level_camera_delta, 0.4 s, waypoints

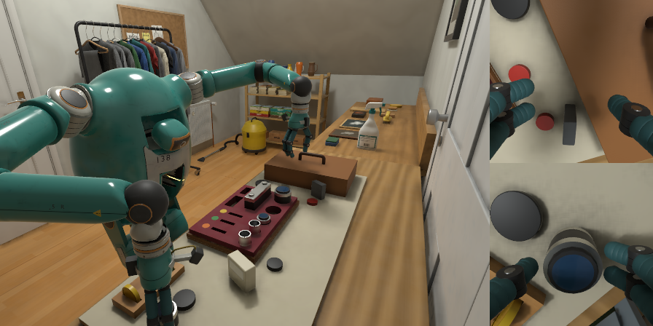R -162 451 375, 0 100 0, 26 0 -96, 56, tips 0 -37 146, 12 36 147, -12 36 146. L 194 344 971, 0 100 0, 81 0 58, 62, tips 0 40 145, 12 -39 147, -12 -39 147. Base. Camera 508, -1 37 93, 100 2 0

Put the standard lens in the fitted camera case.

R500501500501500500489t500505500i500493500m500495501 L500500499500500500501t500500500i500500500m500500500 B500500500
